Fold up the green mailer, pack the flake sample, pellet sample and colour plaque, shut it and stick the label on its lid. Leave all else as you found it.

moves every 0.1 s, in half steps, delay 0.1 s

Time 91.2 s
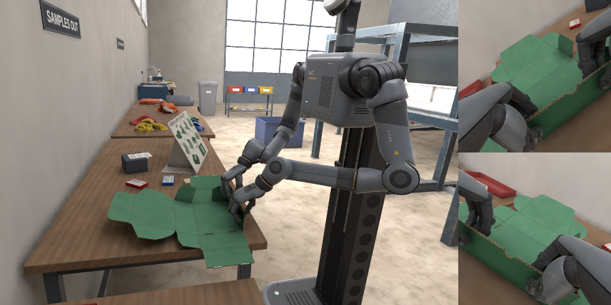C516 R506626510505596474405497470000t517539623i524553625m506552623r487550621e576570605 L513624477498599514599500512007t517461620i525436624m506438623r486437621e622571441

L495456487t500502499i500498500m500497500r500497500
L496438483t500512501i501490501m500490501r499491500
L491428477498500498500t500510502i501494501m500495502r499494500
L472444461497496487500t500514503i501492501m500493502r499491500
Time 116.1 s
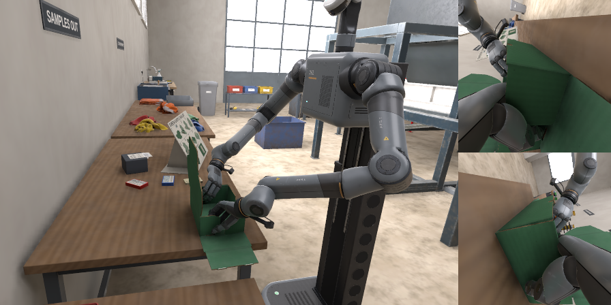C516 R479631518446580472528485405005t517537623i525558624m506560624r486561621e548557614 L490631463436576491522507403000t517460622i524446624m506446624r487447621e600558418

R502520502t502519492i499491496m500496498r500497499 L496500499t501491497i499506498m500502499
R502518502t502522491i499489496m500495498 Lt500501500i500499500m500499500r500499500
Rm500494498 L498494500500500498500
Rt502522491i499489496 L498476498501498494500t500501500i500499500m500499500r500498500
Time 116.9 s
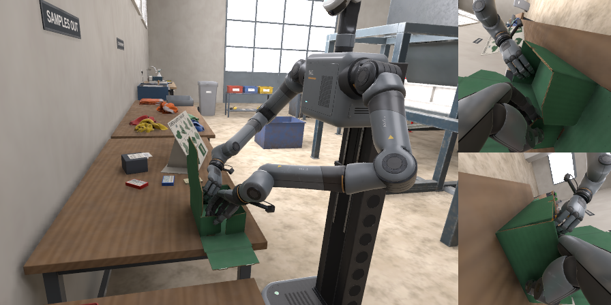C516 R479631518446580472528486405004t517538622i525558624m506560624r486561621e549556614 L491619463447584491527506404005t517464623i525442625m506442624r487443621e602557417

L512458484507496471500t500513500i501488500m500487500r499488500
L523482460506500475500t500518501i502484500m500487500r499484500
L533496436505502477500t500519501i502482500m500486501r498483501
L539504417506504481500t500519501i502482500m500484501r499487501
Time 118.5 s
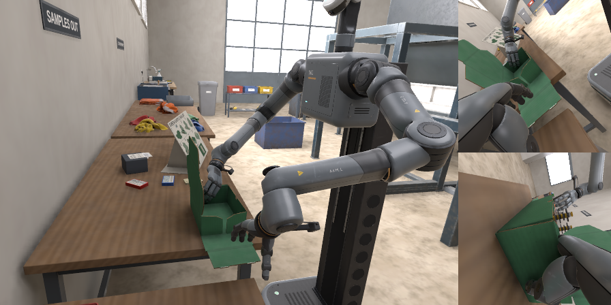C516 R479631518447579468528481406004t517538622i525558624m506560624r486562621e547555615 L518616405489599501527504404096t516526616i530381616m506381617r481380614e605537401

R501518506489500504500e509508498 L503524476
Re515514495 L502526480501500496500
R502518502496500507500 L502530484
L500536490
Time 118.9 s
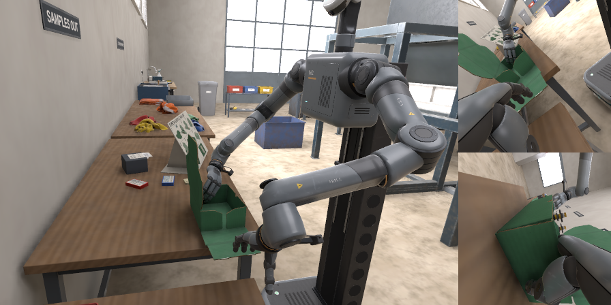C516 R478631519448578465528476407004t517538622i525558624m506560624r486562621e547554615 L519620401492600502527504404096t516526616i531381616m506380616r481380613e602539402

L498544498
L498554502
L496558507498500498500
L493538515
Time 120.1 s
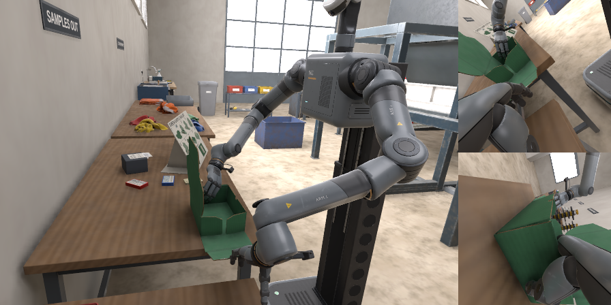C516 R479632518449583476527488404006t516537623i524558624m506560623r486561621e543551615 L517634407492600502528504404096t516526616i531381616m506386619r481380613e598546408

R501492488510502474500t501500500i500503501m500503501r500503500 Lm500488496
R501492488511502470500t502502499i500504500m500503500r500504500 Lm500489496
R503494486513502470500t502500499i501506500m500506500r499506500 Lm500491496
R505496487513502470500t502494498i501512500m500511500r499510500 Lm500492496
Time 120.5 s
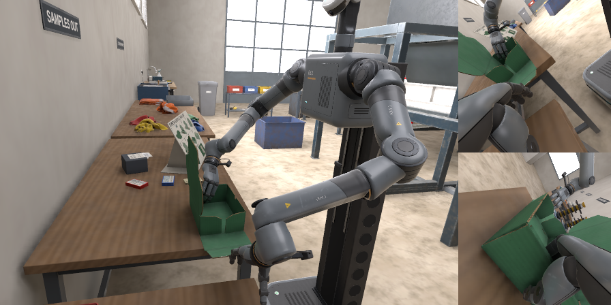C516 R479630517468593485524493403021t516526624i525562624m506564624r486566621e536550611 L517634407492600502528504404096t516526616i531381616m506379617r481380613e598546408

R505498489515502469500t502489498i501516500m500514500r499511500
R506500491515502469500t502485498i502517500m500517500r499512501 Lm500495497
R506500491515502469500t502487498m500511500r499511500
R506500493514502472500t501491499r499507500 Lm500499499
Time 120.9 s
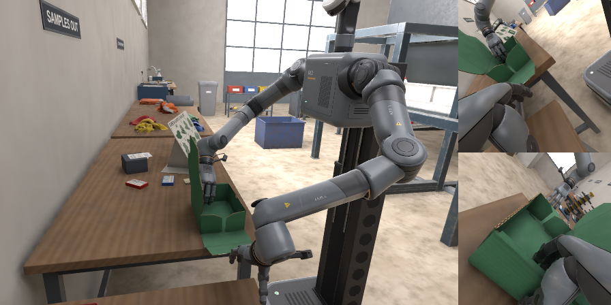C516 R481630516487599495522498402053t517510623i527579624m506580624r485578621e531548606 L517634408492600502528504404096t516527616i531381616m506374615r481380613e598546408

R503500495513500480500 Lm500501500
R503504495507500487500t500501500 Lm500502500
R501506496t500503500 Lm500503501
R503512497t499505501
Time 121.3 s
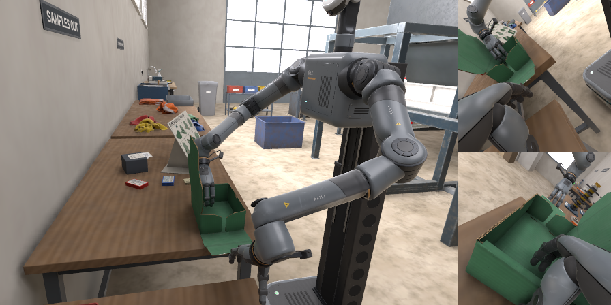C516 R482631515500600501521501402061t518505622i527583624m506583624r484583621e527547599 L517634408492600502528504404096t516527616i531381616m506377615r481380613e598546408

R503518495t499504501 Lm500501501
R504524493t499504501 Lm500501500
R504528493t499504501
R506524493t499505501 Lm500498499
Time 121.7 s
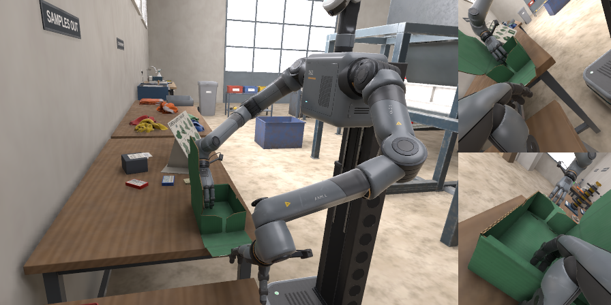C516 R481633514499600501521501402059t517507623i527583624m506583624r484583621e527548597 L517634408492600502528504404096t516527616i531381616m506382617r481380613e598546408

R506522493502500498500 Lm500496499
Rt500507501
Rt500508501 Lm500495499
R506520491t500509501 L498500502t501499500i500502501m500498500r500502501
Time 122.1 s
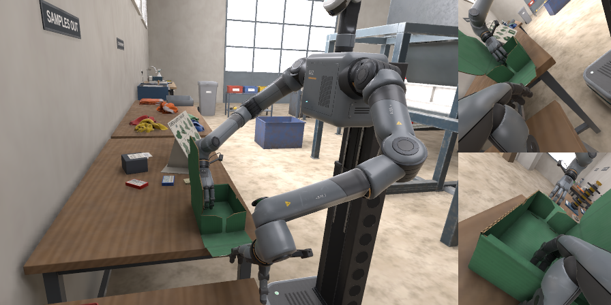C516 R481633514500600502521502402059t516507623i527583624m506583624r484583621e527549597 L517633408492600502528504404096t516527616i531381616m506383618r481380613e597546408

Rt500509501 L498482510508500500500i500503501
Rt501508501 L498462520518502502500t500494503i500506503m500501500r500505503
Rt501508501 L495454530520502502500t500486506i499510505m500502501
R505520495 L492456537518502502500t500485506i499510504m500502501r501506504e512490492
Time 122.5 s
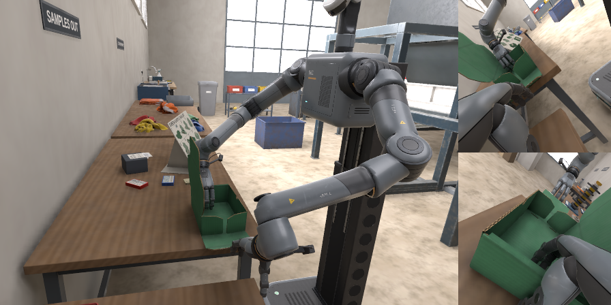C516 R481633513500600502521502402054t517512624i527583624m506583624r484583621e527549596 L517626412490599512527514405096t517521618i530387619m506387619r481384616e600545407

R504518499 L486458544516502503500t500482506i500510504m500502501e508490494
Rt500504500 L486464546512502503500t500484504i500509503m500502501
Rt500502500 L484468546508502502500t500483502i499510504m500506503r500502501
L482470545t500486502i499511505m500509505r501507503
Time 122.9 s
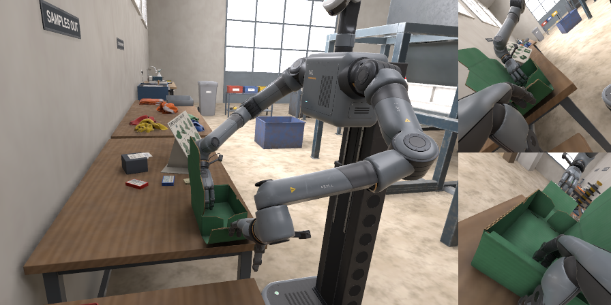C516 R481633514500600502521502402053t517514624i527583624m506583624r484583621e527549596 L514617422488597521526523406087t517499625i529399624m506392622r482388619e602544406

Rt500501500 L479472547502500500500t500490501i499509504m500508504
Rt500501500 L478474551t500512499i500498499m500504501r501510502
Rt500500499 L478480552504500501500t500519497i501490497m500496499r500502500
Rt500500499 L476486554t500512498i501494498m500500499r500502500
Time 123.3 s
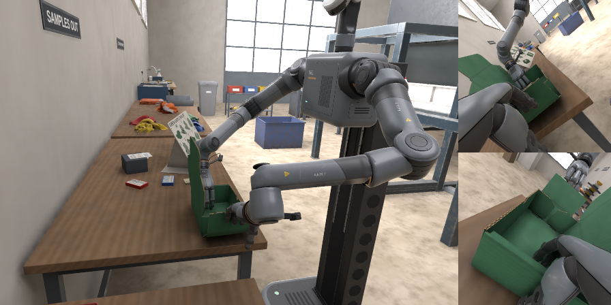C516 R481633514500600502521502402053t517513624i527582624m506583624r484583621e527549596 L510612433488597523526525407084t517503625i528404626m506400625r482398621e602544406

Ri500501501 L476500554506500501500t500500499i501495499r500503500
Rt500500501m500501501 L476510552510500502500t500490502i500501500m500503500e481518512
R504518499t500500501 L476514552512500503500t500484502i500504501m500504500
Rt500500501 L476514552512500503500t500485501i500505501m500504500r500505500
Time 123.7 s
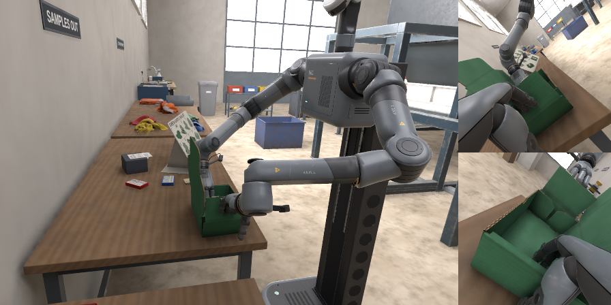C516 R482633513500600501521501402055t517511624i527581625m506583625r484583621e527549596 L506612444487595528525530408082t517501625i528404626m506402625r483400621e599546408

L474506552508500502500t501481500i500507501m500505500
Ri500503500 L472500551504500501500i500506500m500505500r500505500
L472500553t501487498i500506499m500506500r500505500
Rt501502500 L471506555t500492498i500501498m500505500r501506500
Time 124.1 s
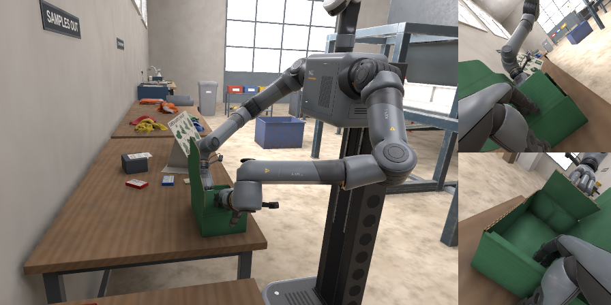C516 R482633513500600501521501402056t516510624i527581625m506583625r484583621e527549596 L500612457485593533525535410048t518479625i526421629m506409625r483406621e594551412

L470516559496500499500t500489496i500504495m500512499r501509500
Ri500504500 L472524553490500498500t500493497i500504497m500512499r501508500
L475532539480500496500t500500499i500503498m500507499
L479538530473498492500t499504501m500504501r501507500
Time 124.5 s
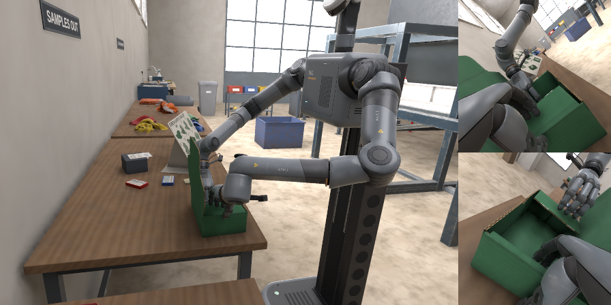C516 R482633513500600501521501402056t517510624i527582625m506583625r484583621e527549596 L496616466487595528525530408038t518477623i526425624m506421624r484415621e589553415

L483548519469498491500t499504501i500498500r501507500e463494508
R504518499m500501500 L488550508471498491500i500498501
Rt500503500 L492534498480500496500t500495500i500501501m500499500
L497514497492500498500t501490499i500504500r501506500
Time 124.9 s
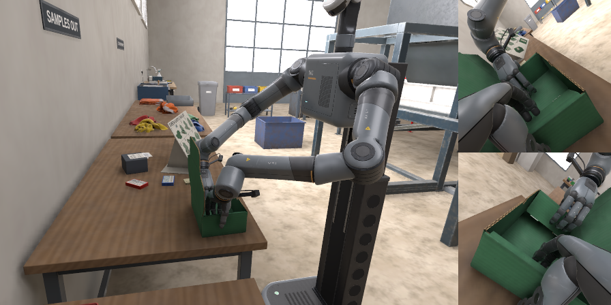C516 R482633513500600501521501402057t517510624i527584625m506583625r484583621e527549596 L493624468493600507527508404048t517488624i526423625m506423625r485422621e582552417

L499506496t501485498i499507499m500502499
Ri500501499 Lt501485498
Lt501488499
Lt501492499i500503499m500499500
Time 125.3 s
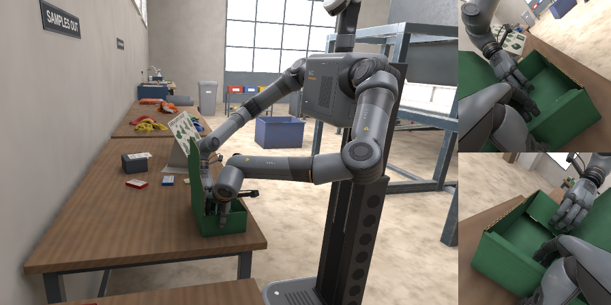C516 R482634513500600501521501402057t517511624i527584624m506583624r484583621e527549596 L493625468493600505527506404043t517484623i526425625m506424624r485428621e581552418

Ri500499500 Lt501493499
L498510498501500496500t501487498i500505499m500501500
Ri500498501 L498520489500498492500t502476495i499511498m500504499
L501528486498496489500t503471493i499514497m500506499
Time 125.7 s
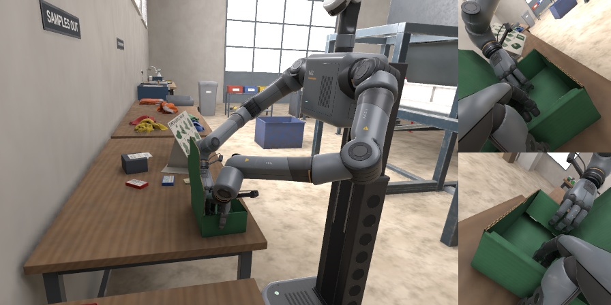C516 R482634513500600501521501402056t517511624i527584624m506583624r484583621e527549596 L493626467496600504528505404038t517480623i526428624m506425624r485428621e580552418

L500530490495498493500t503475494i499513497
Rt501502500 L499526496497500495500t503477494i499513497m500507499r500504500
L500522500i499512498m500506499r500505500
L500522498r500505500
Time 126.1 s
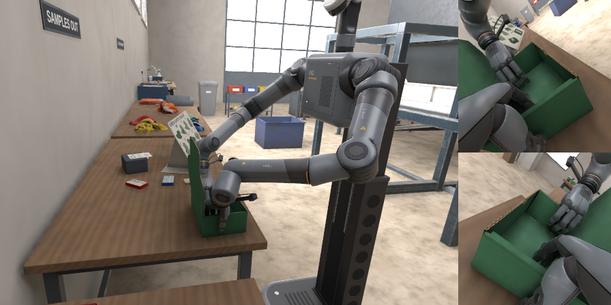C516 R482633513500600501521501402056t517511623i527583625m506583625r484583621e527549596 L493629465499600502530502404023t517472621i525434623m506432623r485431621e578553419

L501522496502500500500t502479494i499511498
L501524494504500501500r500505499
L502524492506500499500
L502524490506500499500
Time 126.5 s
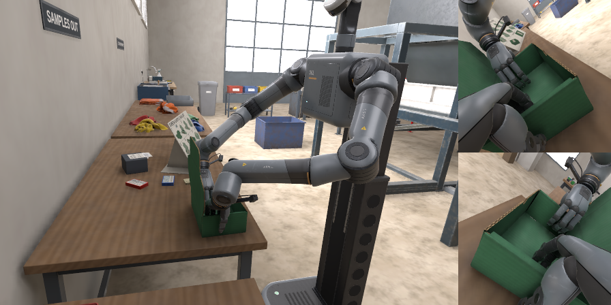C516 R482633513500600501521501402056t517511623i527583625m506583624r484583621e527549596 L493629465498600505529506405022t517472622i525434623m506432623r486433621e579553419

Rt501501500 L502524490506500499500
L503524488506500501500
L503522488506500501500
Ri500499499 L503522488506500499500
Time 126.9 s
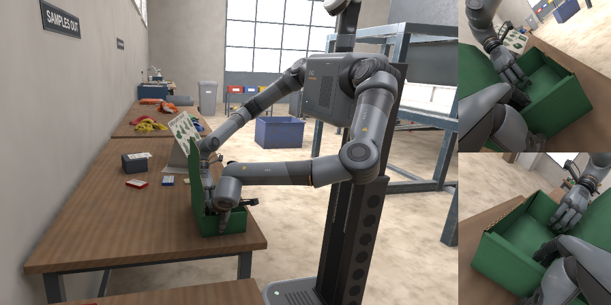C516 R482633513500600501521501402056t517511623i527583625m506583624r484583621e527549596 L494629464496599511529511405021t517470621i525434624m506432623r486432621e580554419

Rm500500501 L502522490506500499500
Rt500500501 L502522490
hold
Ri500501500m500499500
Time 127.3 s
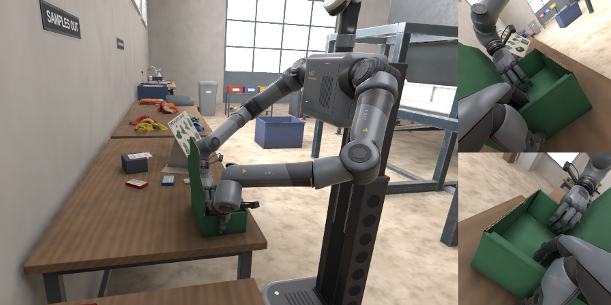C516 R482633513500600501521501402057t516509624i527582624m506583625r484583621e527549596 L494629464495599514528514405021t517469621i525433624m506431623r486432622e580554419

Rt501502500i500501501
hold
Ri500497501r500495500
Rt501505500i500495500m500498500r501493500
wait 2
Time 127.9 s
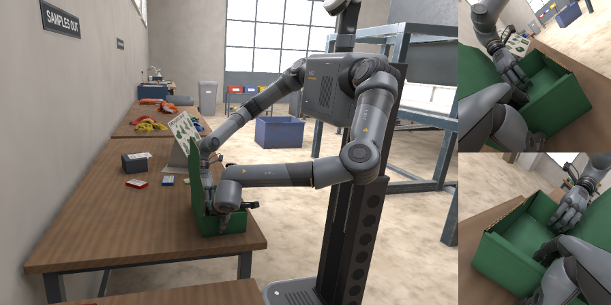C516 R482633513500600501521501402054t517512624i527581625m506582624r485577621e527549596 L494629464495599514528514405021t517469621i525433624m506431623r486432622e580554420

Rt500501500i500498500
Rt500499500
Rt500498500m500501500
Ri500501500
Rt501499500m500501500
hold
hold
hold
hold
hold
Rt501500500
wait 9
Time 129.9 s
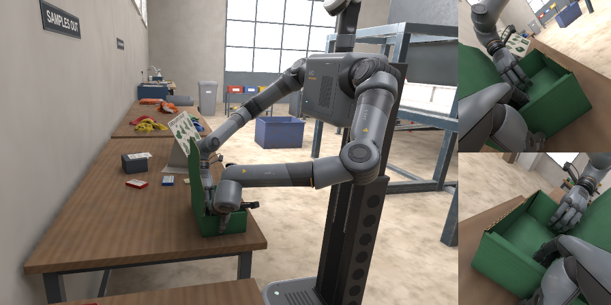C516 R482634513500600501521501402057t517508623i527580625m506582624r485577621e527549596 L494629464495599514528514405021t517469621i525433624m506431623r486432622e580554420

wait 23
L502514492
L502506492
L502502492
L502498492t503479493i499516495m500507499
L501498494500498500500
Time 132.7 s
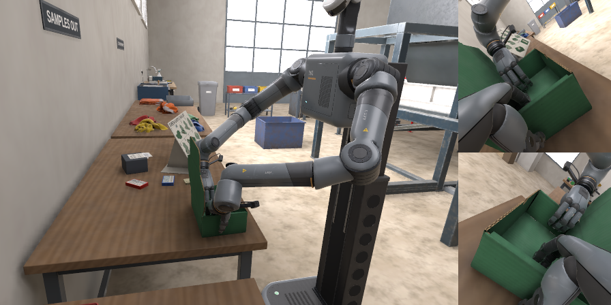C516 R482634513501600501521501402057t517508623i527580625m506582624r485577621e527549596 L494629464496599513528514405020t517469621i525433624m506431623r486432622e581554419

hold
Lt503478492i499516495m500507498r500505498
hold
hold
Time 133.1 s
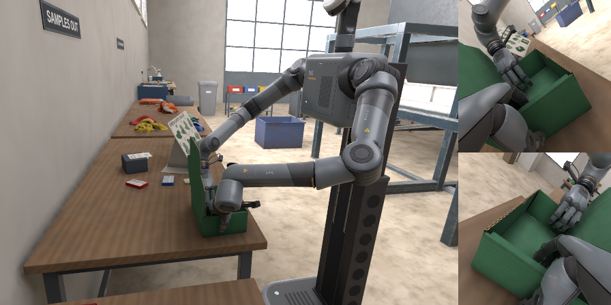C516 R482634513501600501521501402057t517508623i527580625m506582624r485577621e527549596 L494629463496599513529514405016t517467622i525435624m506434623r486433621e581554419

Lt503478492i499515496m500506499
hold
hold
Lt503477491i499516495m500507498r500502500
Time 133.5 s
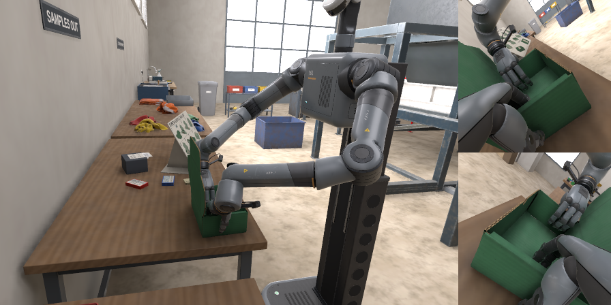C516 R482634513501600501521501402057t517508623i527580625m506582624r485577621e527549596 L494629463496599513529514405014t517466622i525437624m506436624r486435620e581554419

hold
hold
L498498500
Lt503476490r500502500
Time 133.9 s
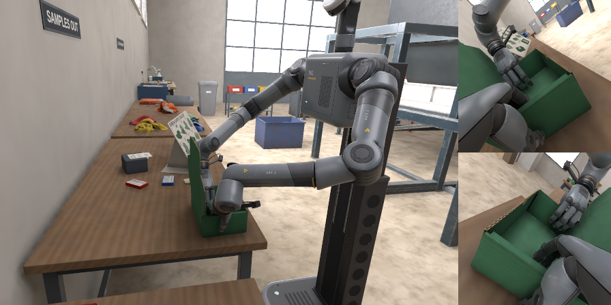C516 R482634513501600501521501402057t517508623i527580625m506582624r485577621e527549596 L494629463496599513529514405012t517466622i525438624m506437624r486436620e582554418

L498498500
hold
hold
hold
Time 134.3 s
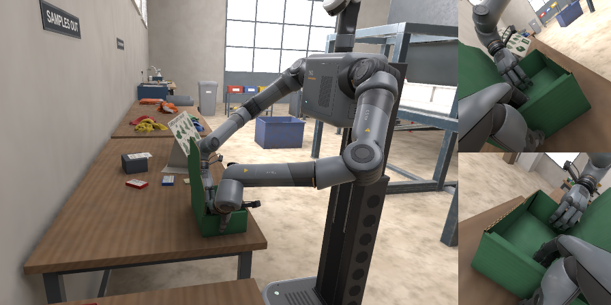C516 R482634513501600501521501402057t517508623i527580624m506582624r485577621e527549596 L494628463496599513529514405011t517466622i525439624m506438623r486436621e582554418

hold
hold
hold
L498500500504500501500t504475490m500505498r500502500
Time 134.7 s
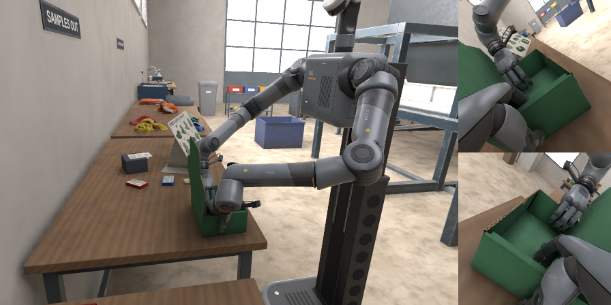C516 R482634513501600501521501402057t517508623i527580624m506582624r485577621e527549596 L494628463496599513529514405010t517465622i525440624m506438623r486437621e582554418

L498500498510500502500
L498500498512500503500
L500500500513500505500
L500498502513500505500m500504498r500502500
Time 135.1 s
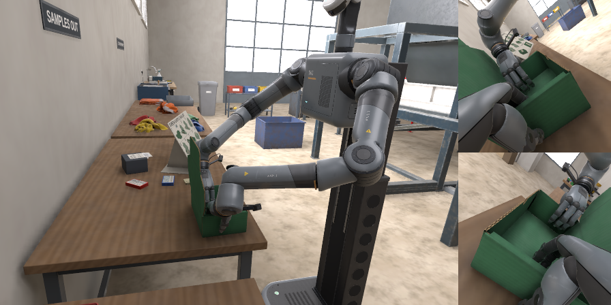C516 R482634513501600501521501402057t517508623i527580624m506582624r485577621e527549596 L494628462494598520529521407006t517463622i525441624m506440623r486438621e583555419

L498498502512500503500
Li499513496m500505499r500504499
hold
Lt504477490
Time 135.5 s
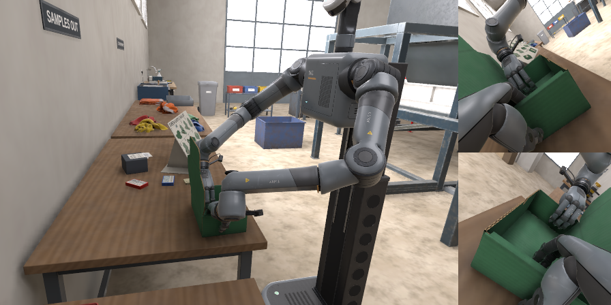C516 R482634513501600500521500402057t517507623i527580624m506582624r485577621e527549596 L494628462492596526529527408005t517462621i525442624m506440623r486439621e583556420

hold
L497498503502500502500t503479491i499511495
L499498504495500515500t503482493i499509496m500503499
L499498504488498528500t503484494i499508497m500502499r500502499
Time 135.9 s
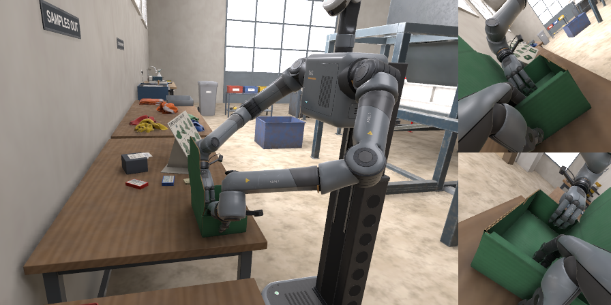C516 R482634513501600501521500402057t517507623i527580624m506582624r485577621e527549596 L494629462487596524527526408005t517463622i524443624m506441623r486439621e585556419

L500500502484498533500t503485494i500507497
L500500502484498535500t502486495i500506498e544500487
L498502502484498535500m500502499
L498502502484498535500r500501500
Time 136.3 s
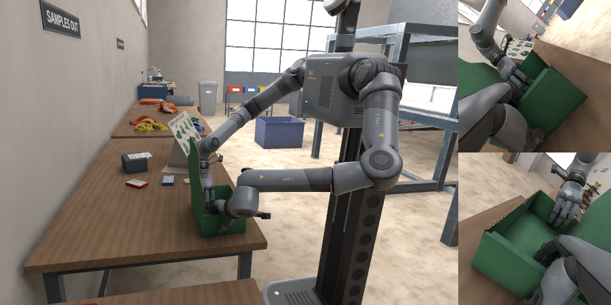C516 R482634513500600501521501402057t517508623i527580624m506582624r485577621e527549596 L494629462466593513523522405005t518463622i524442624m506440624r486439621e592556417

L500504500484498533500t501487495i500505498m500501499
L500506500485498531500
L498508500486498528500
L498508500489498522500
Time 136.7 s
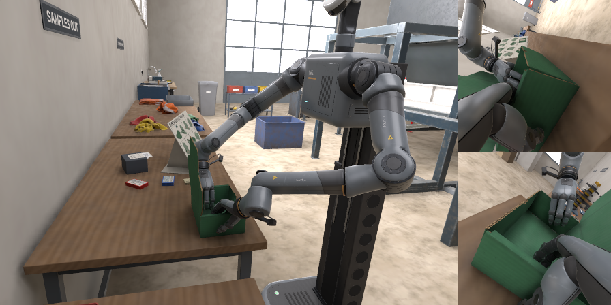C516 R482634513500600501521501402057t518508623i527581624m506582624r485577621e527549596 L493629462443582501519515403005t518462621i525441624m506439624r486438621e602558417

L498510500495498515500t500489496m500503499r500503499
L496512499496500507500t500490497
L496516499
L498522500
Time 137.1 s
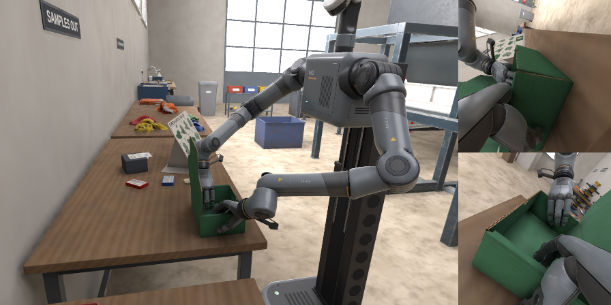C516 R482634513500600501521501402057t517508623i527581624m506583624r485577621e527549596 L493629462437578499519514403005t518462621i525441624m506440624r486438621e604559418

L498530498
L498536498t501491497i499507498m500502499r500503499
hold
hold
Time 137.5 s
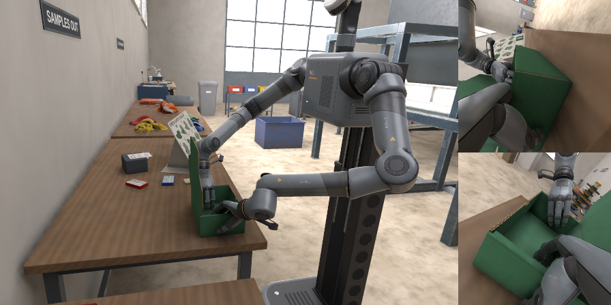C516 R482634513500600501521501402058t517508623i527581625m506583624r485577621e527549595 L493630462438578499519514403005t516463622i524442624m506440623r486439621e603559418

hold
R502500500t500500501i500501500m500501500r500501500 L498528498t501495499i500503499m500501500r500501500
R502478500t500498500i500504500m500503500r499506500 L498522498t500499500i500499500m500500501r500499500
R496446499502502500500t500496500i501507500m500506500r499512500 L500512498t500501500m500499500
R496422499500506500500t500496500i501507500m500506500r499512500 L500500498t500499500
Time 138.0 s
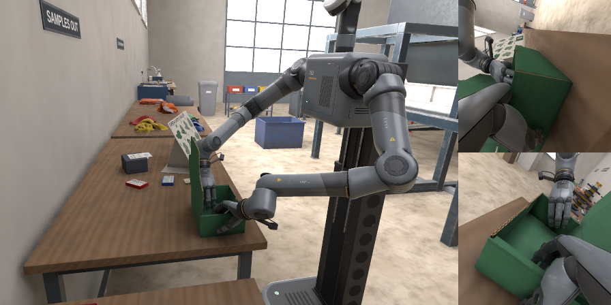C516 R483631513500600502521502402059t517507624i527583625m506584624r485578621e527548597 L493630462438579500519514403006t516464622i525442624m506440624r486439621e603559418

R502414498498510500500e496464544 L500482500498498500500t500500499r500499500
R510420502498514500500t500499500 L500462500497498493500t500501500i500499500m500498500r500498500
R511448517498520500500t500494500i501506500m500506500r499506500 L503440503494496480500t500509500i501491500m500492500r499492500
R511476533498524500500t500489500i501510500m500511500r499510500 L503430503494492470500t501518501i502483500m500487501r499491500
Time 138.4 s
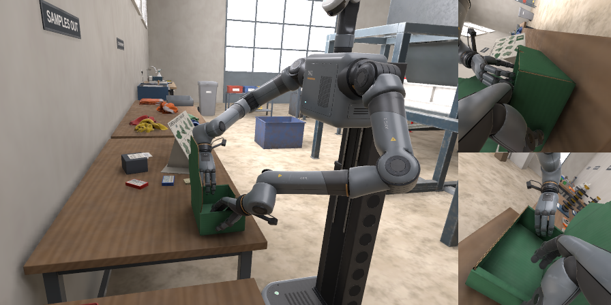C516 R483612514500600501512500401070t517503624i527589625m506590624r484590621e527541609 L493624462442582498520512403010t516465622i525440624m506438624r486436621e604557416

R509490553500530500500t500485498i501514499m500515500r499512500 L504438501497490467500t501521501i502480500m500486501r499486500
R508494567500534500500t500487497m500514499r499510499 L502452500499490467500t500503501i500498501m500499501r500499500
R504498573500534500500i501508498r499509499 L504468501502490472500t500502500i500500501m500498500r500497500
R498500571500536500500t500496499 L506482499505490477500t500504500i500497500m500493500r499494500
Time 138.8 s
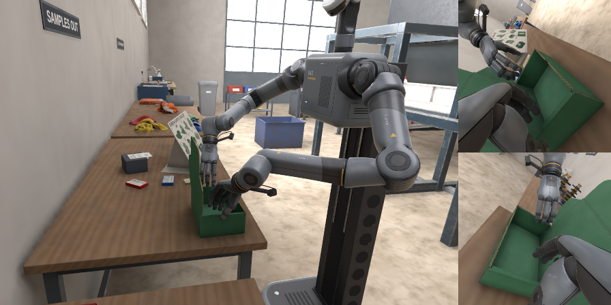C516 R485610524500600500491500400096t517489622i529603624m506605624r482602621e534538619 L495612462462592493528504404042t517483623i526423625m506425625r485425621e601555414

R493500566500536500500m500501500 L509490496507488479500t500512500i501489500m500487500r499489500
R490502563500536500500 L510492492509484477500m500490500r499490500
R484504562500536500500 L508492490509482477500
R480506561500534500500 L509492488509482479500
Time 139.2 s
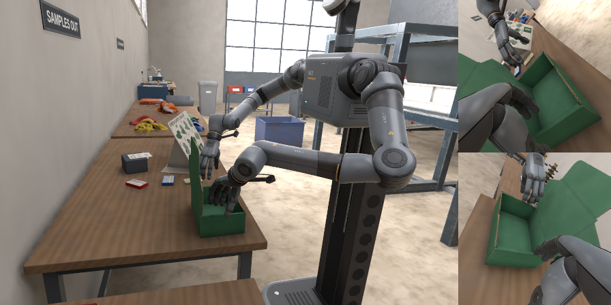C516 R484610541500600500461500408096t517485621i529607623m506609624r482608620e546535631 L497609461481598495540503408058t517490623i527416625m506416625r484416621e597553413

R474508562502534500500 L512492484509480479500
R472508559500536500500 L512494482511478480500
R469508557500536500500 L513496478510476482500
R463510555502536500500 L513494476510474482500
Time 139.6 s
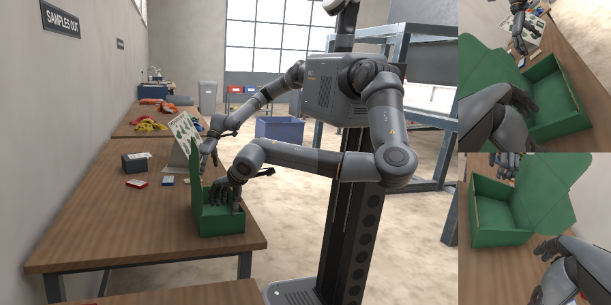C516 R478611554501600499437500422096t517485621i529607623m506609624r482608620e552535635 L500607458497600501555502416060t516491623i527416625m506415625r484415621e599553412

R459512554502536500500 L516496475512470482500
R455516554500536500500 L517498471512468484500
R451516553500536502500 L517498469511468486500
R450518550500536502500 L517496469513468489500
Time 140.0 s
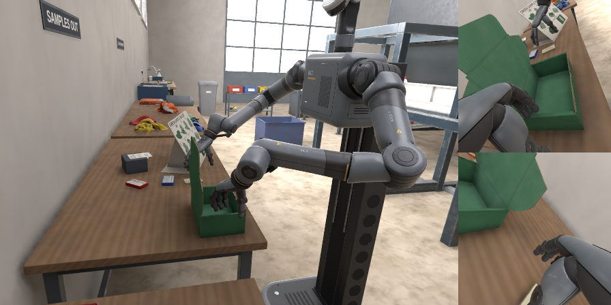C516 R470613565501600500420501440096t517485621i529607623m506609624r482608620e555538634 L504607453507599509571501429060t516491623i527416625m506415625r484415621e603552412

R446518547500534500500 L517498469513466489500
R448518540502530500500 L520500467512466490500
R466510523502518502500 L518500467512466492500
L520500466512466492500
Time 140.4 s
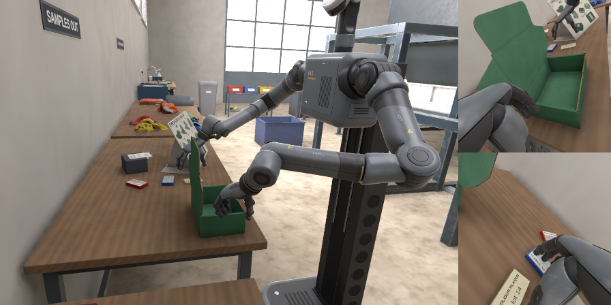C516 R457618576501600500407501464096t517485621i529607623m506609624r482608620e554545629 L508606446512597523588501453060t516491623i527416625m506415625r484415621e613551411

L522498466512464494500e544504512
R502500498500500500500 L522500468511464496500
L520500467511464496500
R500500500 L520500467511464498500
